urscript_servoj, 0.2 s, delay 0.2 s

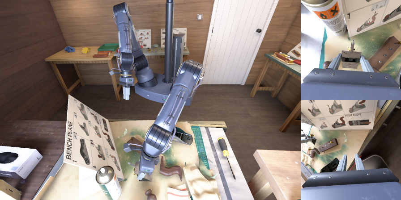R joints -50 13 -29 129 -35 24 80, 399 -109 192, 41 11 -90, -46 -83 -32, 24. L joints -1 68 -5 42 4 63 110, 700 151 85, 14 -31 -94, -91 -41 0, 59. Torso joints 584. Base. Camera 939 345 670, -71 -38 -59, -44 90 -5
servoj([-0.8671, 0.2314, -0.5143, 2.2560, -0.6121, 0.4214, 1.3951]) # right
rq_move(198) # right
servoj([-0.0148, 1.1786, -0.0928, 0.7281, 0.0655, 1.0970, 1.9244]) # left
rq_move(119) # left
set_torso([0.584])
set_base([0.000, 0.000, 0.0000])

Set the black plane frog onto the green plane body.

servoj([-0.8701, 0.2313, -0.5156, 2.2569, -0.6150, 0.4229, 1.3988]) # right
servoj([-0.0633, 0.9567, -0.0966, 0.8902, 0.0580, 1.1721, 1.9074]) # left
rq_move(142) # left
